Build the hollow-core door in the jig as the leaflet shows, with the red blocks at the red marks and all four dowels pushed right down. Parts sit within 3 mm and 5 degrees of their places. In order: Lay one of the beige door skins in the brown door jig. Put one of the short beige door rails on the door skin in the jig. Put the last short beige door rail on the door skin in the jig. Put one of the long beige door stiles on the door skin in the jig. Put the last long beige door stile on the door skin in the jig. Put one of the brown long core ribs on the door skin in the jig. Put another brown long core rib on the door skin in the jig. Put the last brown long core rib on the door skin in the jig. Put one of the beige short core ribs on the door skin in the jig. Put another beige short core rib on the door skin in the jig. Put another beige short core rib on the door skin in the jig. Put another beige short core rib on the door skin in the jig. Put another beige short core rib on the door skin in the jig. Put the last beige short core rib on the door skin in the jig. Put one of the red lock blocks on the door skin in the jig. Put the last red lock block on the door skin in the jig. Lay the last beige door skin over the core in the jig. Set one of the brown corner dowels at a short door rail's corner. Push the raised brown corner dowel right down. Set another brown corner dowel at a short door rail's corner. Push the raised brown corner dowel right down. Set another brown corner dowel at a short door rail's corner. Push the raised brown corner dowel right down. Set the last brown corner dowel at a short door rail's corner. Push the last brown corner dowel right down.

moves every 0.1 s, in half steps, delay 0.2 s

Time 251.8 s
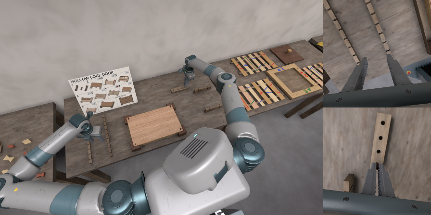C559 R560761465500600500468500595007e599670392 L407740333500600500600500506049e367663258

R501464496e501478504
R501428496e514454504
R501392494e526432503
R494380485
R472396454
R446424420
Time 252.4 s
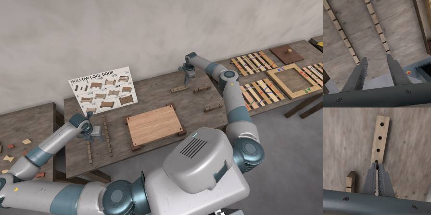C559 R560751465500600500468500595007e603661393 L407740333500600500600500506049e367663258

R422454389
R410474371e523474497 Le501504506
R406484360e510480497
R404488358e494480503
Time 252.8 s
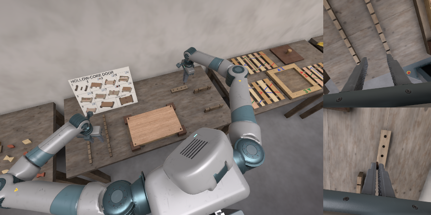C559 R551739453500600501468500595007e610654392 L407740333500600500600500506049e367663258

R402490358
R400492357
R400494357
R400494357
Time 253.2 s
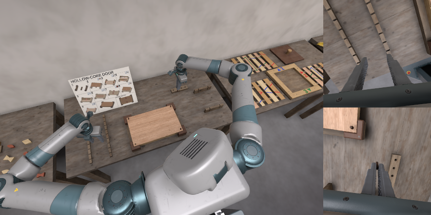C559 R538737434500600501468500595007e610651392 L407740333500600500600500506049e367663258

R402496358e434496509
R402496358e422498510
R402498358e410498508
R402500358e404502505
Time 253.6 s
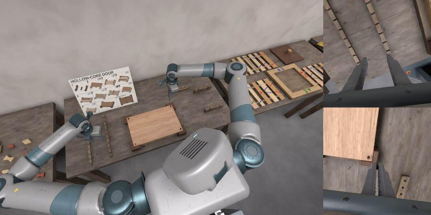C559 R519736410500600500468500595007e600650394 L407740333500600500600500506049e367663258

R402502358e393502502
R404502358e387508499
R404502360e380512494
R404502360e375512485
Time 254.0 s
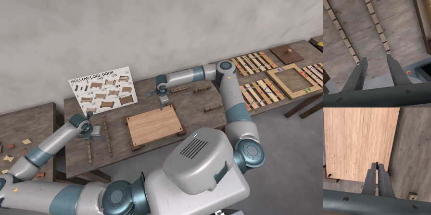C559 R503736388500600500468500595007e583650395 L407740333500600500600500506049e367663258

R404504360500498502500
R404504360
R404506360
R404506360
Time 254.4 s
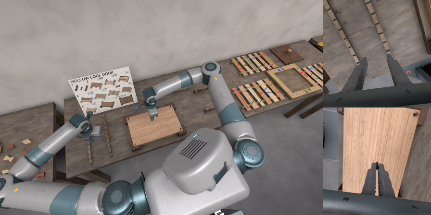C559 R487737366500600500468500595007e563652392 L407740333500600500600500506049e367663258

R407508364
R414510373e371514442
R432518402e400516450
R455528431
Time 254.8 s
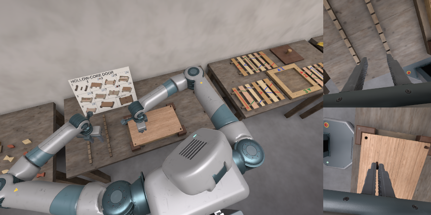C559 R473738347500600500467500594007e546654387 L407740333500600500600500506049e367663258

R477538463
R492542481
R499532492
hold
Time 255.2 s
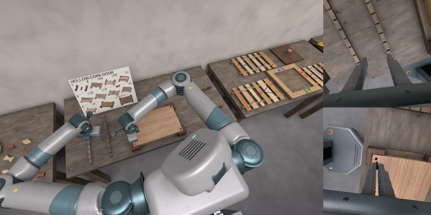C559 R464742334500600500467500594007e533657380 L407740333500600500600500506049e367663259

hold
hold
hold
hold
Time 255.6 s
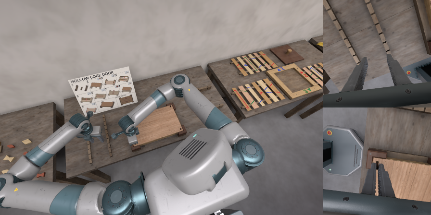C559 R463746333500600500467500594007e532660380 L407740333500600500600500506049e367663259

hold
hold
R504498501
hold
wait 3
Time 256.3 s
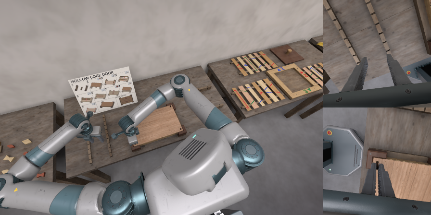C559 R464747334500600500467500594007e533660380 L407740333500600500600500506049e367663259

R504498501
R506500503
R506506503
R504514501
R502518500
R502520498
hold
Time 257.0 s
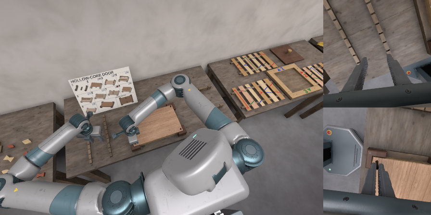C559 R464747334500600500467500594007e533661380 L407740333500600500600500506049e367663259

hold
hold
hold
R504502501
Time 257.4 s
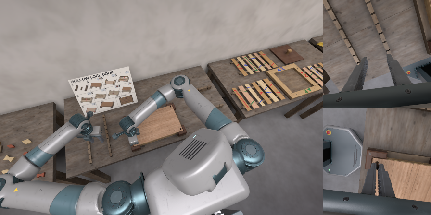C559 R464749334500600500467500594007e533662380 L407740333500600500600500506049e367663259

R504498501500500500512
hold
hold
hold
R502492498
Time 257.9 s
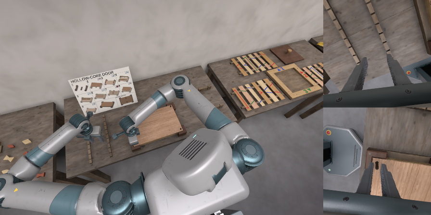C559 R464749334500600500467500594019e533662380 L407740333500600500600500506049e367663259

R502478498
R502464498
R502466498
R502476498
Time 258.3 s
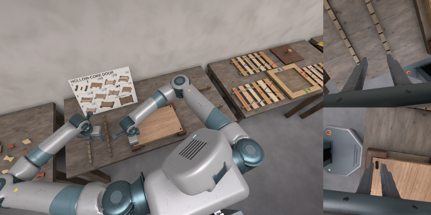C559 R464748334500600500467500594019e533661380 L407740333500600500600500506049e367663259

hold
hold
hold
R502498500500500500482
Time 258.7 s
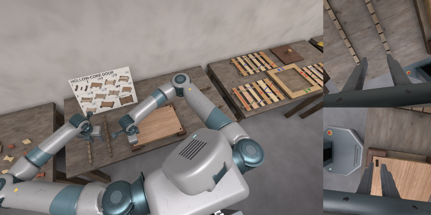C559 R464744334500600500467500594019e533659380 L407740333500600500600500506049e367663259

hold
hold
hold
R502504498
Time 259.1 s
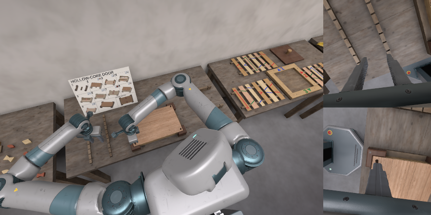C559 R464744334500600500467500594000e533659380 L407740333500600500600500506049e367663259

R502514498
R504524499
R504530499
R504530499
R504532499
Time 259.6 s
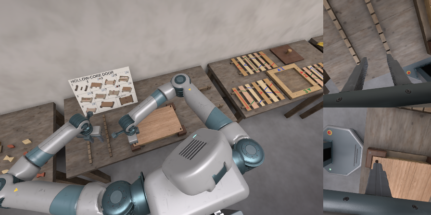C559 R464747334500600500467500594000e533661380 L407740333500600500600500506049e367663259

R504532501
hold
hold
R504510499
